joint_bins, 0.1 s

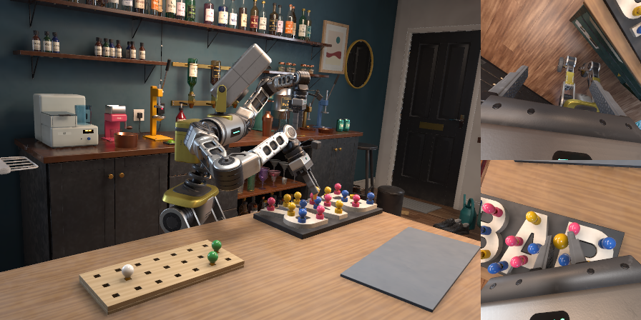R joints 69 50 -59 125 -126 96 65, 471 -195 123, 57 -2 -82, -4 -100 0, 25. L joints -15 126 48 114 -46 98 -132, 314 254 284, 0 0 -100, 0 -100 0, 110. Torso joints 369. Base. Camera 619 -1512 473, -30 93 -20, 95 31 6

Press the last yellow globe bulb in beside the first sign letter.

132 112 124 116 126 127 122 36 128 128 128 128 128 128 128 255 128 128 128 128
